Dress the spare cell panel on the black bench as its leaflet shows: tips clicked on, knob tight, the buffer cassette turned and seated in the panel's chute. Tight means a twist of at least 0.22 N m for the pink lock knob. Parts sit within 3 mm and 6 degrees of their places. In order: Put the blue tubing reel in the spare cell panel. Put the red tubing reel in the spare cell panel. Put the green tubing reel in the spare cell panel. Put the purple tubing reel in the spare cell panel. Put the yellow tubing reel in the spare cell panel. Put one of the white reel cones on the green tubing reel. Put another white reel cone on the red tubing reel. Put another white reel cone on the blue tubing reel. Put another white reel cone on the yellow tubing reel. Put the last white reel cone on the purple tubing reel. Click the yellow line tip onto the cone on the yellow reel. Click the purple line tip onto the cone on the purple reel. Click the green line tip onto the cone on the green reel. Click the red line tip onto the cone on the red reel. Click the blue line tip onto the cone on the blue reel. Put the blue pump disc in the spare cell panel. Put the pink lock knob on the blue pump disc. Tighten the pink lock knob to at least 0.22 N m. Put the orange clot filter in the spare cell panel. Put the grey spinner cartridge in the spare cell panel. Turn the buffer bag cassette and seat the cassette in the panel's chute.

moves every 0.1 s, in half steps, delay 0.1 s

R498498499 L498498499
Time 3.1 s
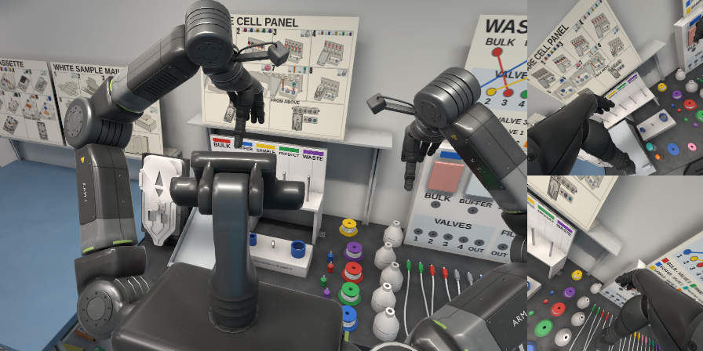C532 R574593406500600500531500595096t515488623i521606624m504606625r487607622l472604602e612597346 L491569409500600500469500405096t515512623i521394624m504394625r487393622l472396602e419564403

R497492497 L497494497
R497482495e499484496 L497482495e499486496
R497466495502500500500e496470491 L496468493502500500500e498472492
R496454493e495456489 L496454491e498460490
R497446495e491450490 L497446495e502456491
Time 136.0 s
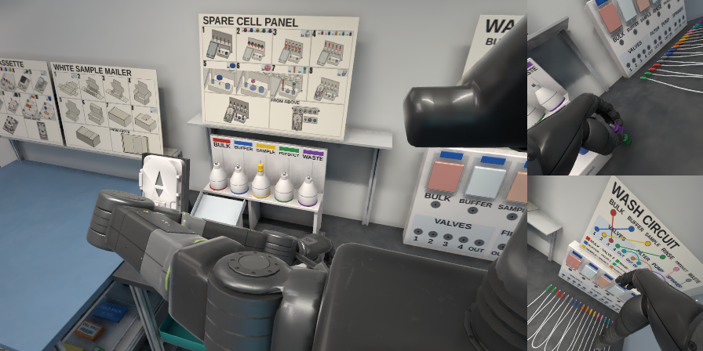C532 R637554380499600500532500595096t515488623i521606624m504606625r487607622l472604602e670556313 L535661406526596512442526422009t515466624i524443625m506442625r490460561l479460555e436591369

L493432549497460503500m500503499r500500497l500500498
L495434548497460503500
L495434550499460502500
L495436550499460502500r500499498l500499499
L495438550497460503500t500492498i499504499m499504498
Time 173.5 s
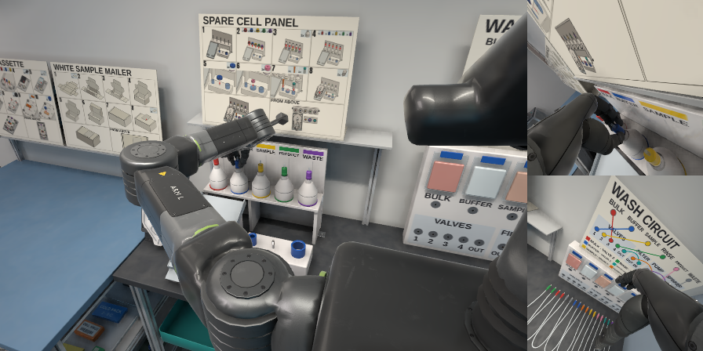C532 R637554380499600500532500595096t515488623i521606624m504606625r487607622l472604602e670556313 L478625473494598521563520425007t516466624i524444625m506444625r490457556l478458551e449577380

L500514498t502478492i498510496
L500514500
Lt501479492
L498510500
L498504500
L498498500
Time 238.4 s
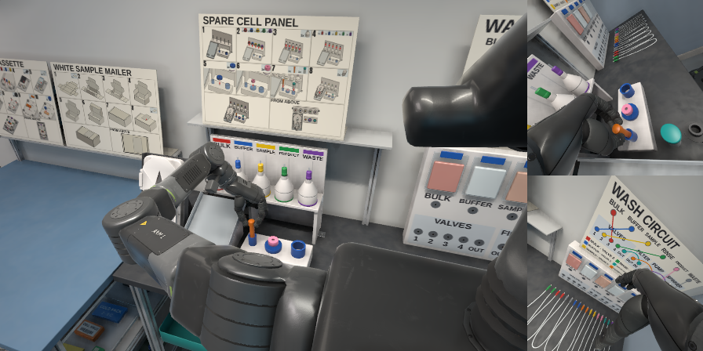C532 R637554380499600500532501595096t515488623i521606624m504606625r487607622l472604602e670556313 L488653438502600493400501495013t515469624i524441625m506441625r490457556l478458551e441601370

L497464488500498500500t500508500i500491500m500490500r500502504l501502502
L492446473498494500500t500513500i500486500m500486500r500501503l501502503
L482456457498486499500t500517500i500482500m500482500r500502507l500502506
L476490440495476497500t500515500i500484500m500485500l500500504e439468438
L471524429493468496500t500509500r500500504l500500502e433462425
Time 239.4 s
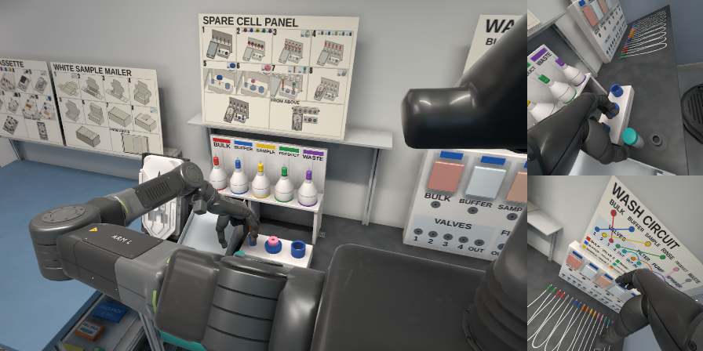C532 R636553380500600500532500595096t515488623i521606624m504606625r487607622l472604602e670556313 L480654418508599488406503467059t515491625i524416625m506416625r490459565l478461558e423589351

hold
Ll500500501
L501498498
L501500498t500498500i500503500m501503500
L503506497t500496500i500505500m501505500
L504514499i500505500
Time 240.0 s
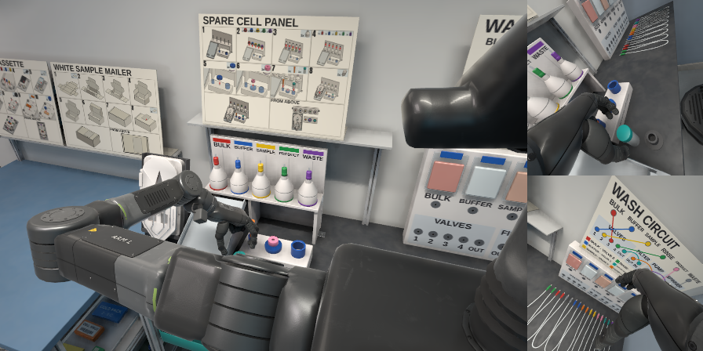C532 R637554380500600500532500595096t515488623i521606624m504606625r487607622l472604602e670556313 L480657417508599488406503465057t515490625i524417625m506418625r490460566l479461560e422589350

L504524499t500496500i500505500m500505500
L502530500t500496500i500505500m500505500
L501528498500502500500t500496500i500505500m500505500
L501520498t500496500i500505500m500505500
L501512498t500496500i500504500m500505500
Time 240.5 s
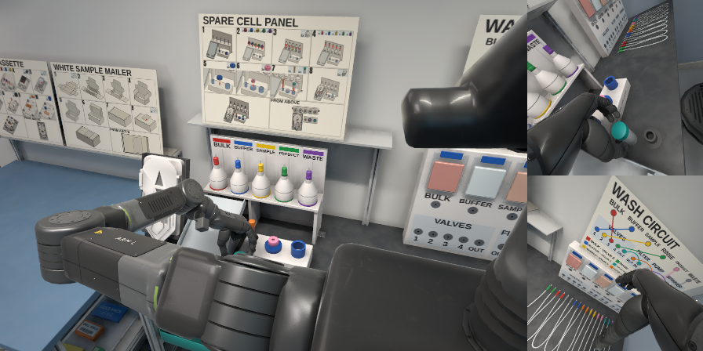C532 R637554380500600500532500595096t515488623i521606624m504606625r487607622l472604602e670556313 L480664417508599488406503465043t515484625i524425625m507425625r490460566l479461560e423591351

L502506500t500495500i500504500m500505500
L502502500t500495500i500504500m500505500
Lt500495500i500504500m500505500
Lt500495500i500504500m500505500
Lt500494500i500504500m500503500
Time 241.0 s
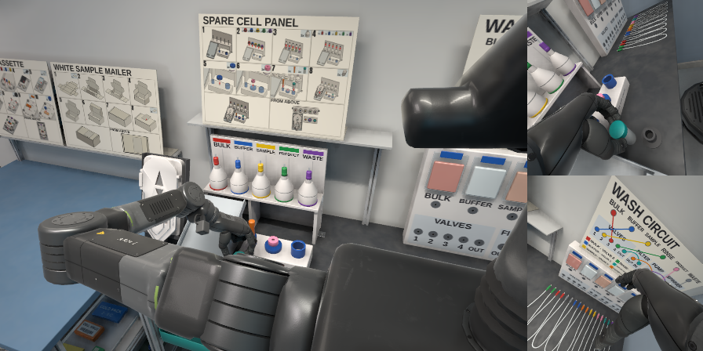C532 R637554380499600500532500595096t515488623i521606624m504606625r487607622l472604602e670556313 L480666417508599488406503466030t515477625i524432625m507433626r490460566l479461560e424592352

Lt500500499i500504500m500500499
Lt500497499i499500500m500502499
Lt501489498i499503499m499506498r500500499l500500499
Lt501481496i499505498m499509497r500500497l500500497
Lt501483496i500507498l501500497
L503484497m500509497r500500497
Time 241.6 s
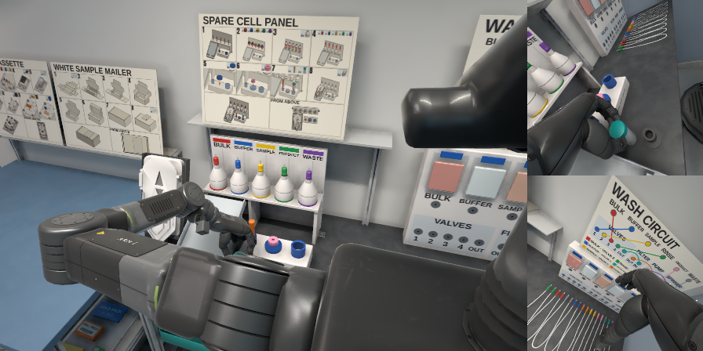C532 R637554380500600500532500595096t515488623i521606624m504606625r487607622l472604602e670556313 L480666417508599488406503466027t515475625i523433625m506433625r490460565l478461558e424592352

L508458498t501484496r500500497l501499498
L523434503i499507498l500500498
L546426506m500510497r500500497l500500498
L570426509500500502500t501483496i499508498r500500497l500500498
L582432510l500499498
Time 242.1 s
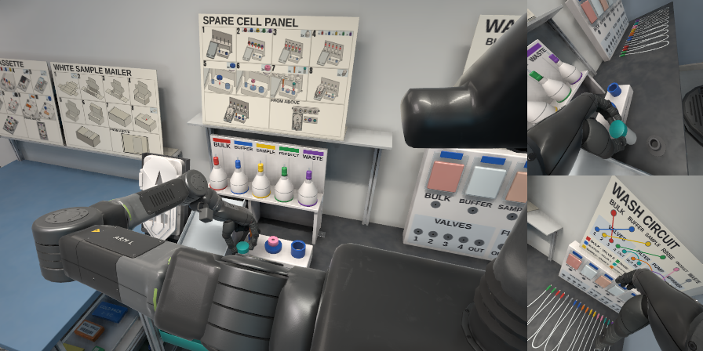C532 R636554380500600500532500595096t515488623i521606624m504606625r487607622l472604602e670556313 L484655418508599488406503466026t515475624i524434625m506433626r491460561l479460555e424590352

L591442512502500501500t501482495r499499498l500499498
L598454514m499510496r499499498l500499498
L600468514t501481495i498508498
L604482515502500500500r500499499l500499499e549524554
L590498518502500501500l500499499
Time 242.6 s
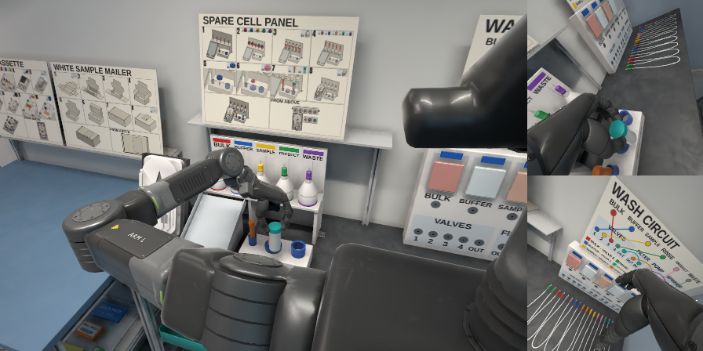C532 R637554380500600500532500595096t515488623i521606624m504606625r487607622l472604602e670556313 L507643422507599489406502466026t515475624i524434625m506434626r490459557l478459552e431595362

L566512526t501480494m500511496r500498499
L534518523t501479494i499509498
L513510511
hold
hold
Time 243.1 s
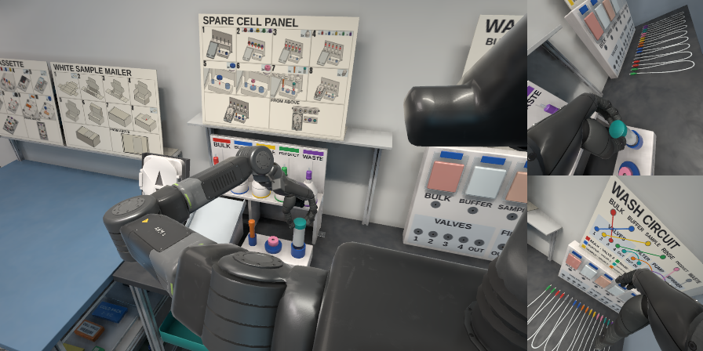C532 R637554380499600500532501595096t515488623i521606624m504606625r487607622l472604602e670556313 L521645427506599490406502466026t515475624i524434625m506434626r490458556l478458551e441600371

hold
hold
hold
L498504500501500496500
L496510501501500494500
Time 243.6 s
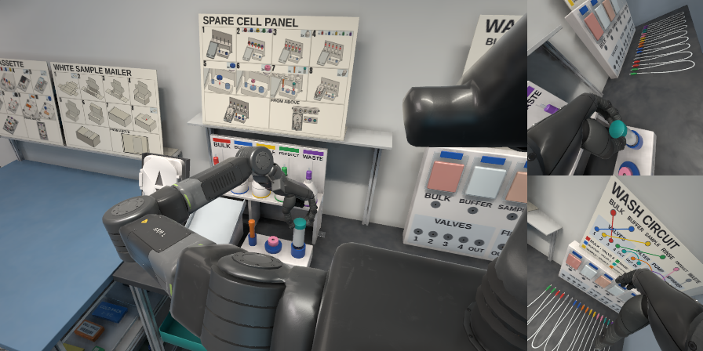C532 R637554380499600500532500595096t515488623i521606624m504606625r487607622l472604602e670556313 L521645427506599490406502466026t515475624i524434625m506434626r490458556l478458551e441600370

L496516499
L499520496
L501526496
L501532498
L500530498
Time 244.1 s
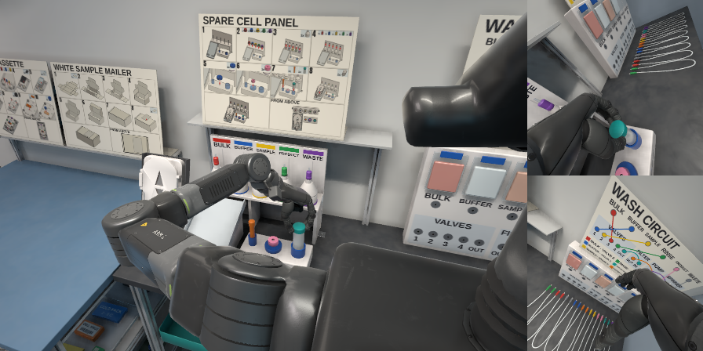C532 R637554380499600500532501595096t515488623i521606624m504606625r487607622l472604602e670556313 L521650427509599490406505466026t515475624i524434625m506434626r490458556l478458551e440602369

L500522498
L500510498
hold
hold
hold
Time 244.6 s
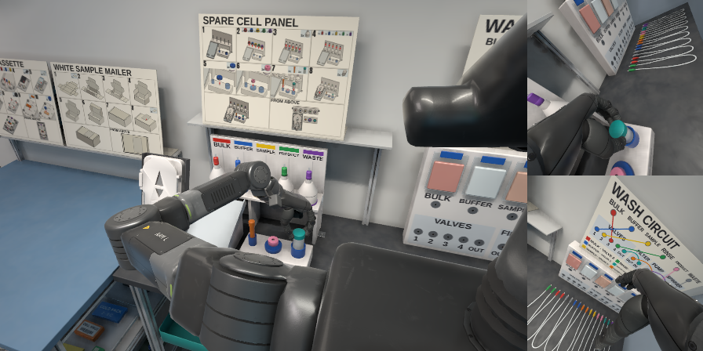C532 R637554380499600500532500595096t515488623i521606624m504606625r487607622l472604602e670556313 L521654427509599490406505466026t515475624i524434625m506434626r490458556l478458551e441603369

hold
Le503512497
Le506528492
Le510540491
Le514546491
Le518546490
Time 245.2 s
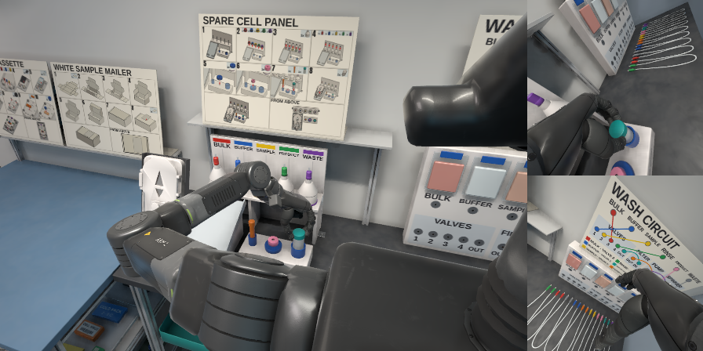C532 R637554380499600500532501595096t515488623i521606624m504606625r487607622l472604602e670556313 L521654427509599490406505466026t515475624i524434625m506434626r490458556l478458551e442610368

Le520546489
Le524548488
Le526550490
Le530550489
Lt500490498i499505499m500506498e529542491
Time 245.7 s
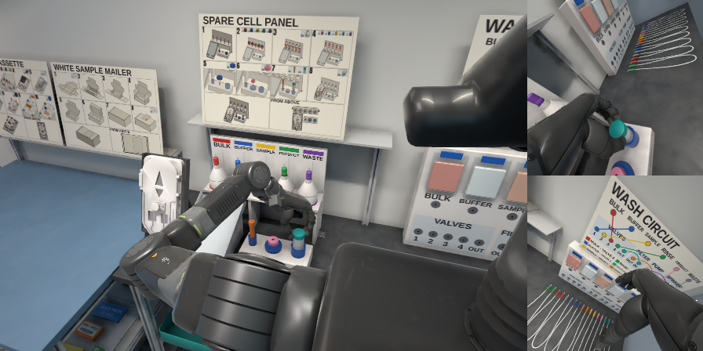C532 R637554380499600500532501595096t515488623i521606624m504606625r487607622l472604602e670556313 L521654427509599490406505466026t515475624i524434625m506434626r490458556l478458551e448622365

L500498498t500501500i500501500m500501500e523528493
L500496498i500499500m500499500e514514497
Lt500501500i500498500m500498500
L500488498t500501500i500497500m500497500
L500472498t500502500i500497500m500497500
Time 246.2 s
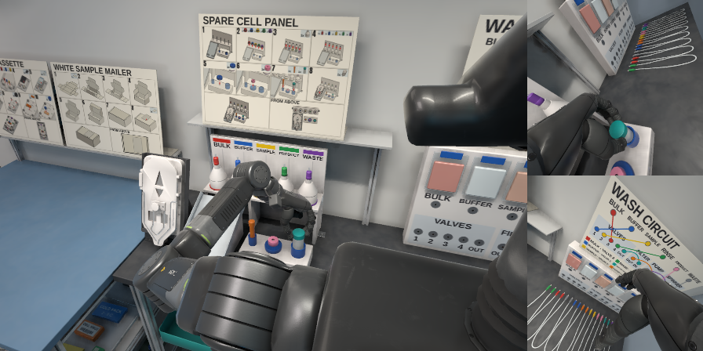C532 R637554380499600500532501595096t515488623i521606624m504606625r487607622l472604602e670556313 L521654427509599490406505466030t515477625i524432626m506432626r490458556l478458551e451626364

L488454494501498498500t500508500i500492500m500491500r500500503l501502502
L470442486507494494500i500491500m500491500r500501504l500501503
L443450486514488491500r500503504l501502506
L420470492521484485500r500502505l500500504
L403490498525482482500r500500504l500501502
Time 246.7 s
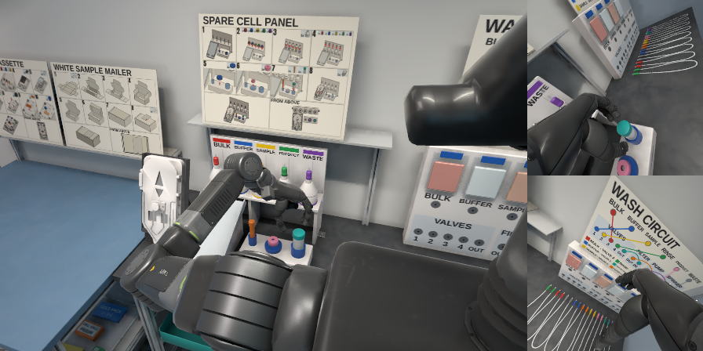C532 R637554380499600500532501595096t515488623i521606624m504606625r487607622l472604602e670556313 L515645426512599495408510462047t515484625i524423626m506422626r490459560l478460554e445622360

L398496501526480480500r500500504l500500502
L400498505527480482500r500500502e454508408
L404498504527480482500r500500502
L404500504527480482500l500500501
L404498504525478482500l500500501
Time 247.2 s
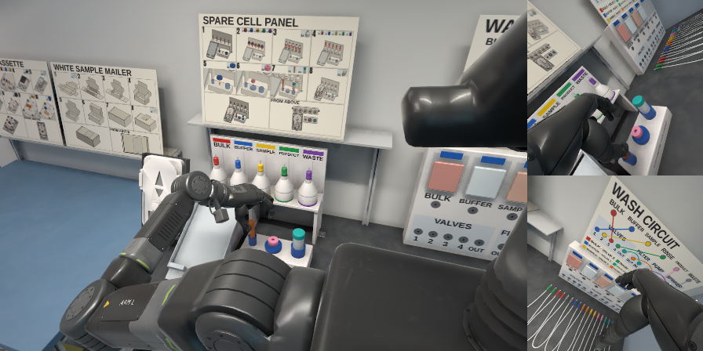C532 R637554380499600500532500595096t515488623i521606624m504606625r487607622l472604602e670556313 L491643427527594520419534452049t515485625i524422626m506421626r490460565l478460558e431623338

L404500502525478482500r500500501
L404500502525480482500
L404502504527480482500l501501501
L405500506527480482500
L404502504527478482500
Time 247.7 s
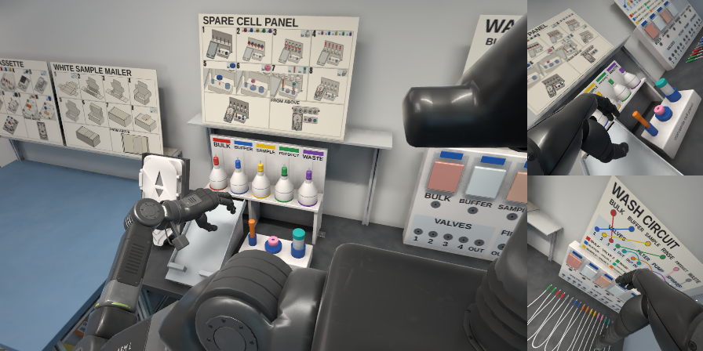C532 R637554380499600500532500595096t515488623i521606624m504606625r487607622l472604602e670556313 L467642429536581546436557449049t515485625i524422626m506421626r490460566l478460559e435634322

L404500504527478482500
L404502504527478482500
L405500506527480482500
L405500506527480482500
L405500506527480482500
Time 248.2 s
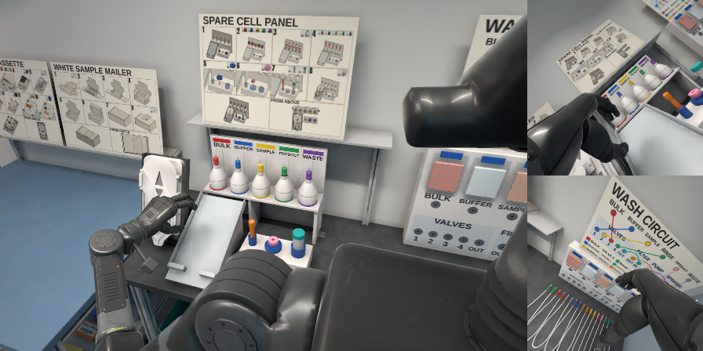C532 R637554380499600500532500595096t515488623i521606624m504606625r487607622l472604602e670556313 L442642431537562570456578455049t515485625i524422626m506421626r490460566l479461560e445643321

L407502507527478482500e512504534
L407500507527478482500
L424502516521482485500
L454510531514488489500
L479510536509492494500
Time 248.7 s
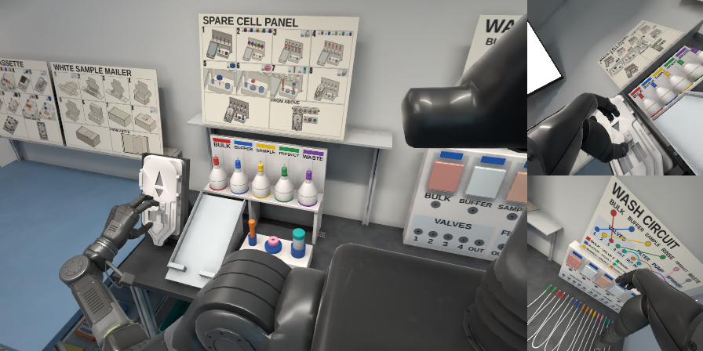C532 R636554380500600500532500595096t515488623i521606624m504606625r487607622l472604602e670556313 L419642434532538587476592468049t515485625i524422626m506421626r490460566l479461560e448643331

L497504521
L501500506
hold
hold
L504500507t500497500i500503500m500504500
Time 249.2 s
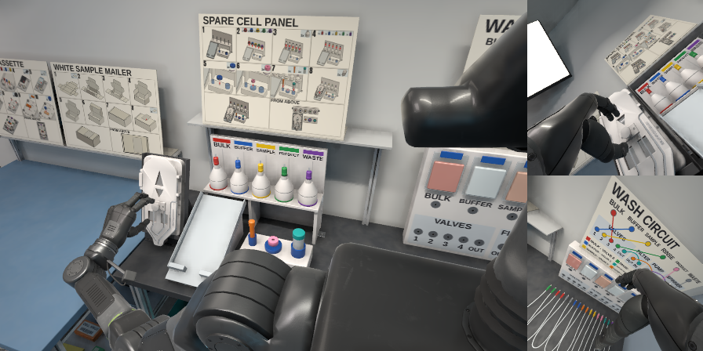C532 R637554380499600500532500595096t515488623i521606624m504606625r487607622l472604602e670556313 L416644438530534589480594471049t515485625i524422626m506421626r490460566l479461560e448641337

L506502519498500500500t500495500i500506500m500506500
L511506528t500494500m500506500
L512508532t500495500i500506500m500506500
L511510530t500495500i500506500m500506500
L510506524t500495500i500506500m500506500
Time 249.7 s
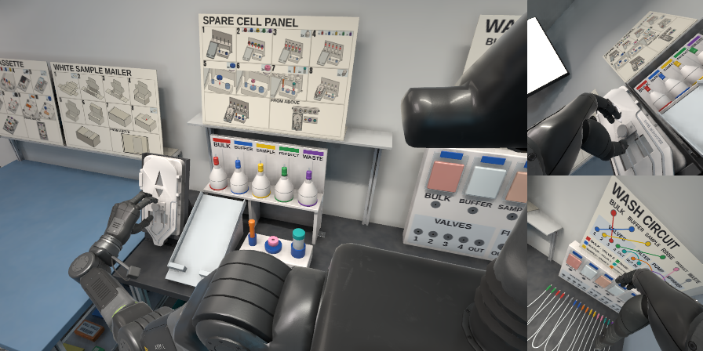C532 R637554380500600500532500595096t515488623i521606624m504606625r487607622l472604602e670556313 L418645444530534589480593471035t515479625i524429626m506429626r490460566l479461560e448639343

L508504515t500495500i500506500m500506500
L506500507t500495500i500506500m500506500
Lt500495500i500506500m500506500
L502498500t500494500i500506500m500507500
Lt500494499i500506499m500507499
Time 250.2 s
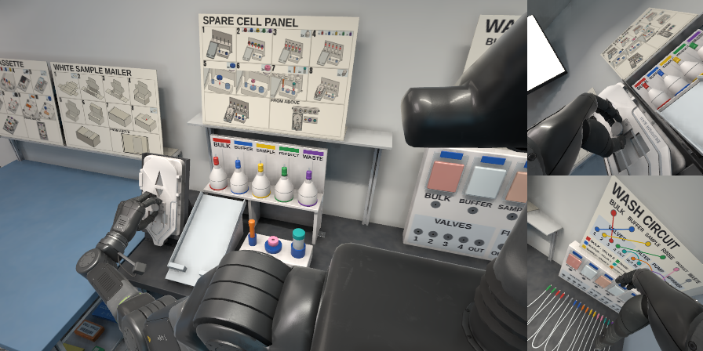C532 R637554380500600500532500595096t515488623i521606624m504606625r487607622l472604602e670556313 L419647447530534589480593471021t515473625i524437626m506437626r490460566l479461560e449638345

Lt500499500i500503500m500505499
Lt501489497i499506498m500507497r500500499l500500499
Lt502479493i498510496m499511494r500500497l500500497
Lt503472489i497513494m499514492l501500497
Lt503473490i497514495r500500497
Li497515495m499515493r500500497l501499497
L501496494
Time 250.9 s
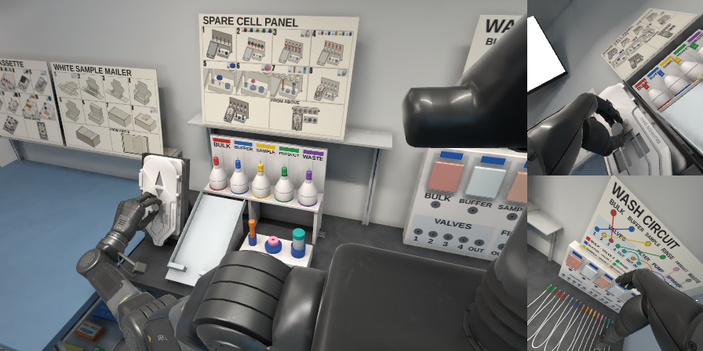C532 R637554380500600500532500595096t515488623i521606624m504606625r487607622l472604602e670556313 L419646447530534589480594471016t515470624i524439626m506439626r490460563l479461557e449638346

L497486486r500500497
L493476471r500500497l500500498
L490466449497500503500
L503468432489500505500r500499497l500500498
L527472420477500507500e492530387
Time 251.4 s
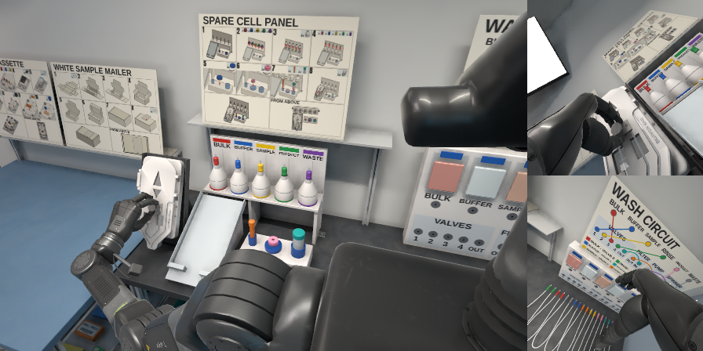C532 R637554380500600500532501595096t515488623i521606624m504606625r487607622l472604602e670556313 L418644442529535589480593470013t515468624i524440626m506440626r490460559l479460553e449641340

L550480415467500510500e490522369
L562482414466500512500m500515492r499499499l500499499e484504368
L565484417466500512500e479488375
L565488417464502512500e473470381
L566490421464502512500i497514494r500499499l500499499e467456393
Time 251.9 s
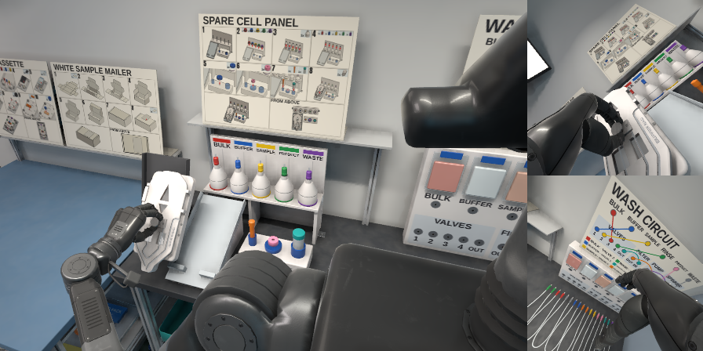C532 R637554380499600500532500595096t515488623i521606624m504606625r487607622l472604602e670556313 L428641421524560576472579446013t515468624i524440626m507440626r490458557l479459551e445644308

L567492425462502513500
L571494453465500510500
L573498504471500509500
L570506554479500505500
L558510591
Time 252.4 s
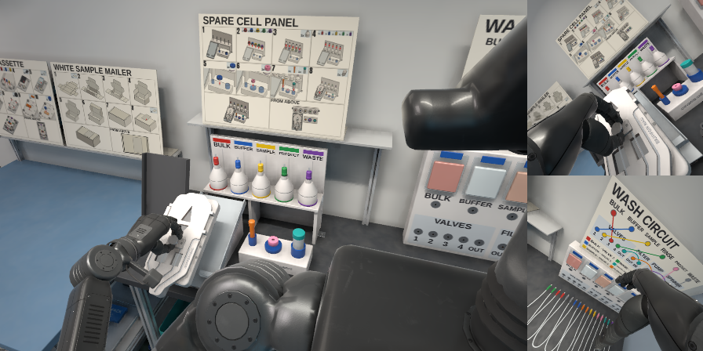C532 R636553379500600500532500595096t515488623i521606624m504606625r487607622l472604602e670556313 L444641407517582554465556425013t515468624i524440626m507440626r490458556l478458551e436631290

L541514599498500500500
L530518583
L519518555
L510508524
hold
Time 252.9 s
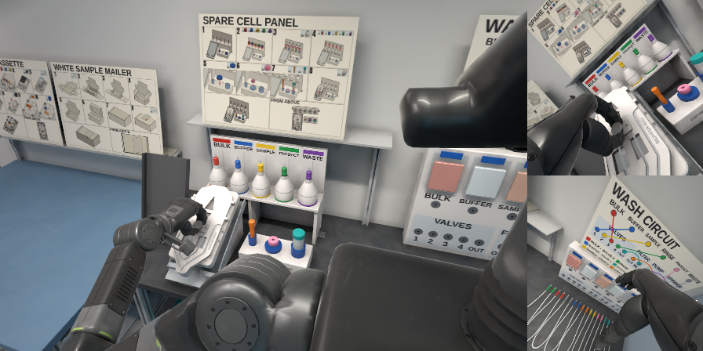C532 R636554380500600500532500595096t515488623i521606624m504606625r487607622l472604602e670556313 L454646427516586549464552422013t515468624i524440626m507440626r490458556l478458551e430629309

hold
hold
L501508506504498501500
L503520512508498500500
L505526511506498501500
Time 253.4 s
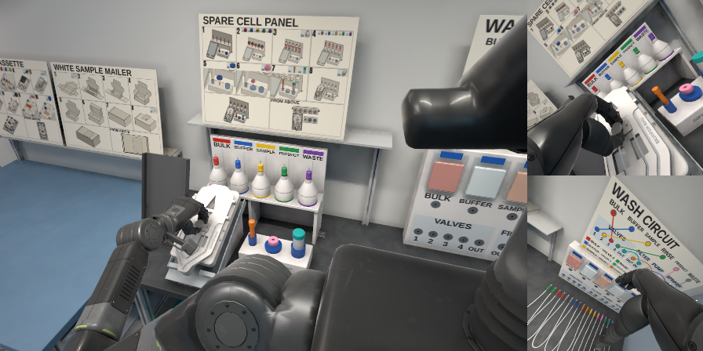C532 R637554380500600500532500595096t515488623i521606624m504606625r487607622l472604602e670556313 L454647428516585551464553423013t515468624i524440626m507440626r490458556l478458551e430630310

L504522507504498501500t503477492m498516492r500499500
L503518503
L502516500
L501512494
L500508490
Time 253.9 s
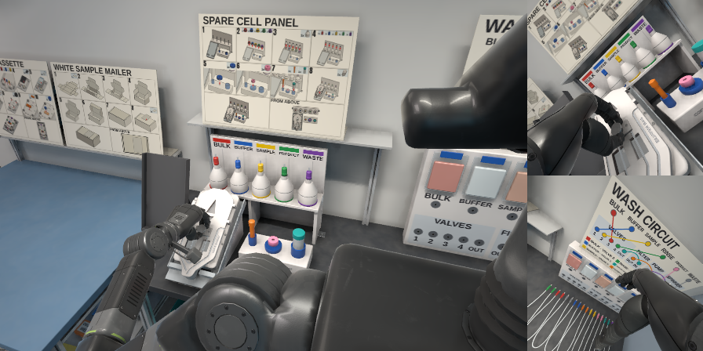C532 R637554380500600500532500595096t515488623i521606624m504606625r487607622l472604602e670556313 L454653430515583553465555424013t515468624i523441625m505440626r490457556l478458551e433633310

hold
hold
hold
Lt502483494i499510496m500512494
L500496498500500500500t501494498i500504499m500504498
Lt500501500i500499500m500499500
